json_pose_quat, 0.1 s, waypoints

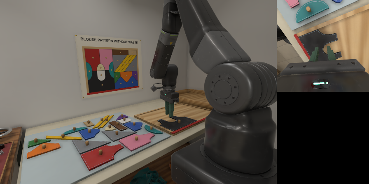R 440 -145 868, 0 -1 -100, 98 -22 0, 28. Base. Camera -90 387 1128, 83 -53 -18, -55 -84 -4
{"arm": {"position": [0.440, -0.145, 0.868], "rotation": [0.001, 0.782, 0.624, -0.003], "gripper": 0.028}, "base": [0.000, 0.000, 0.000]}

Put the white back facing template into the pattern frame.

{"arm": {"position": [0.483, -0.103, 0.869], "rotation": [-0.001, 0.810, 0.587, 0.001]}, "base": [0.000, 0.000, 0.001]}
